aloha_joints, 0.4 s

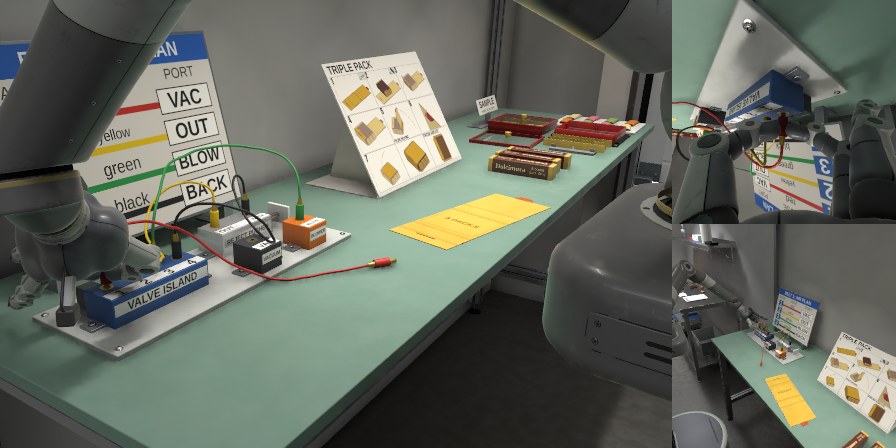R joints -59 60 -38 90 -38 41 8, 703 183 68, 51 -53 -67, 72 69 0, 5, tips 0 -16 159, 30 102 174, 0 12 161, -30 106 172. Torso joints 803. Camera 14 598 406, 58 -75 -34, -79 -61 1
[-1.037, 1.049, -0.655, 1.572, -0.672, 0.712, 0.144, 0.04, 0.000, -0.016, 0.159, 0.030, 0.102, 0.174, 0.000, 0.012, 0.161, -0.030, 0.106, 0.172, 0.803]

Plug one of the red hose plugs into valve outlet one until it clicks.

[-1.033, 1.048, -0.658, 1.572, -0.673, 0.708, 0.143, 0.09, 0.000, -0.021, 0.159, 0.030, 0.103, 0.174, 0.000, 0.017, 0.161, -0.030, 0.106, 0.171, 0.803]
